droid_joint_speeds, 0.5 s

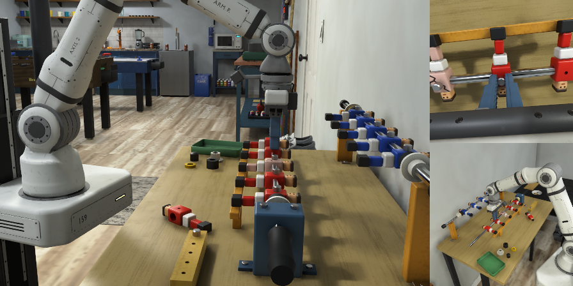R joints -13 23 97 0 60 -2, 577 122 98, 0 1 -100, -25 97 1, 11. Torso joints 402. Camera 815 -848 331, -36 91 -23, 93 37 0

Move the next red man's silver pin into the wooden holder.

[0.04, -0.07, -0.09, 0.00, 0.16, -0.04, 1.00, 0.000]
